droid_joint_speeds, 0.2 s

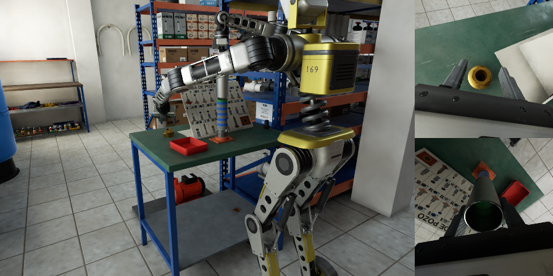R joints 108 -7 -84 60 -76 102 -165, 443 90 375, 0 0 -100, -81 58 0, 59. L joints 68 41 -90 50 -59 31 -49, 661 295 84, 59 -40 -70, -56 -83 0, 60. Torso joints 434. Base. Camera -651 853 426, 81 -50 -30, -53 -85 -2

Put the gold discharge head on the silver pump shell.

[0.00, 0.00, 0.00, 0.00, 0.00, 0.00, 0.00, 0.57, 0.01, 0.02, -0.02, 0.04, -0.02, -0.01, 0.04, 0.46, 0.000, 0.000, 0.000, 0.00]
